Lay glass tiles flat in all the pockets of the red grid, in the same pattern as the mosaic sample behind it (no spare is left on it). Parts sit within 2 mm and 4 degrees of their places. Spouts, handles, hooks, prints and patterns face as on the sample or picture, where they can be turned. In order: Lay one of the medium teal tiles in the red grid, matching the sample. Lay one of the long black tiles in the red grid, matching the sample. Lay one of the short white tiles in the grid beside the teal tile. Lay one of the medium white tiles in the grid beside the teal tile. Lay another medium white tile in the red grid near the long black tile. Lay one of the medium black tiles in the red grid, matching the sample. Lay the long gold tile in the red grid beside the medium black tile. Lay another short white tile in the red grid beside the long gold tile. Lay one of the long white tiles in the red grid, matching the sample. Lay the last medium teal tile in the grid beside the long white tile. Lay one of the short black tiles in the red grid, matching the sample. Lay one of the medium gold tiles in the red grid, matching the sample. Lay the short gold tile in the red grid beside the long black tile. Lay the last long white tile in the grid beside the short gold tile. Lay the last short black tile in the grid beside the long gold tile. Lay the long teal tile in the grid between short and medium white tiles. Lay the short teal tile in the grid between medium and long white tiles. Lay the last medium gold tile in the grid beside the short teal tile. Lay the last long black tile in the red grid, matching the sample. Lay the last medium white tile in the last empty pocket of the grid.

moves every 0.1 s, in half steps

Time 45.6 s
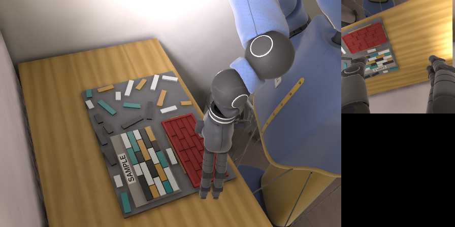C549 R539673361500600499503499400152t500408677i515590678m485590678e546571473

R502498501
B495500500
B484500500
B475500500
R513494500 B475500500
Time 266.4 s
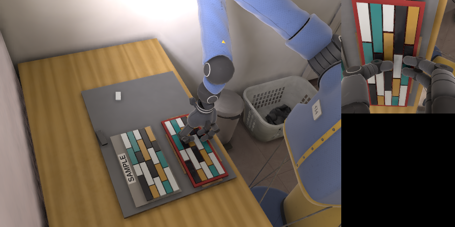C549 R548748432500600500592500540023t500476659i515522661m485521660e545621532

R495466509t500487501i500514501m500514501
R489456522t500485508i500521514m500521514
R481448536t500482517i500515515m500516515e540472549
R473446548e548474558
R468450559i500505506m500505506e552484565
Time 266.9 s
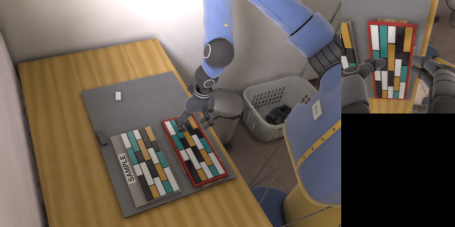C549 R545738439500600500592500540064t500457671i515543674m485543674e554614542

R464456567t500497503e551494569
R460460572t500499500e551498567
R457462575e552500565
R456464579e551504561
R456466579e552490551
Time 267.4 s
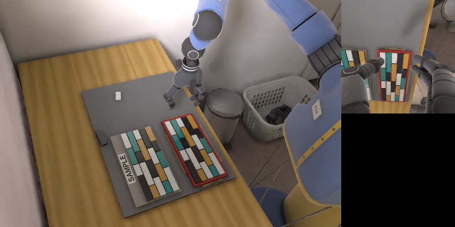C549 R532726461500600499592500540072t500452676i515547678m485547678e568613560

R460474572e552474536
R469478558e540480526
R476478541e525494520
R487482523
hold
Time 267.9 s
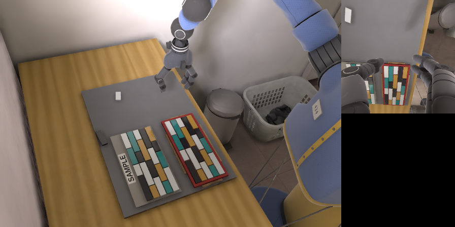C549 R524720476500600499592500540072t500452676i515547678m485546678e578609567

hold
R502498499
hold
hold
hold
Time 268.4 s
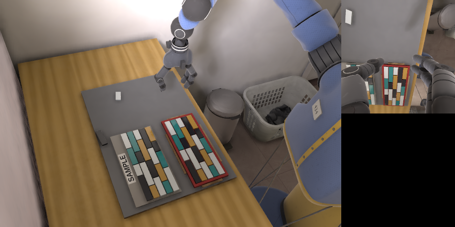C549 R524720476500600500592500540072t500452676i515547678m485546678e578609567

hold
hold
hold
hold
hold
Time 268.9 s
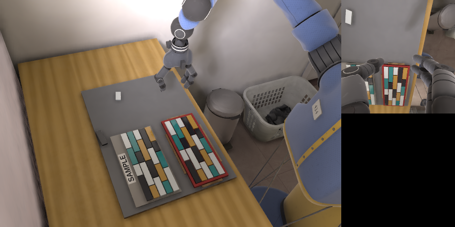C549 R524720476500600500592500540072t500452676i515547678m485546678e578608567

done
